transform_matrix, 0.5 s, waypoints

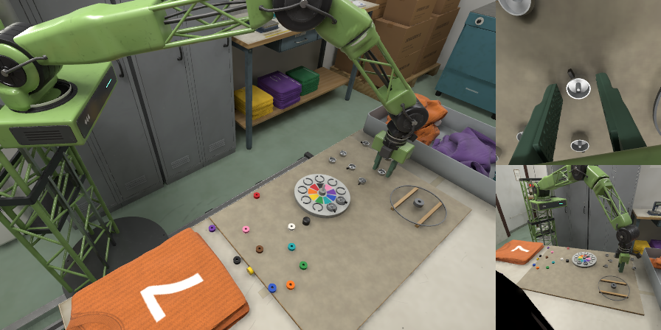R 1081 -57 19, 0 0 -100, 61 -79 0, 38. Base. Camera 580 -760 741, 4 73 -68, 100 -6 -1
matrix: 0.794 0.609 -0.001 1.081 0.609 -0.794 -0.001 -0.057 -0.001 0.000 -1.000 0.019; gripper: 0.038
base: 0.000 0.000 0.000

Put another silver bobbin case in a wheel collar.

matrix: 0.792 0.610 -0.001 1.081 0.610 -0.792 -0.001 -0.058 -0.001 0.000 -1.000 0.013; gripper: 0.018
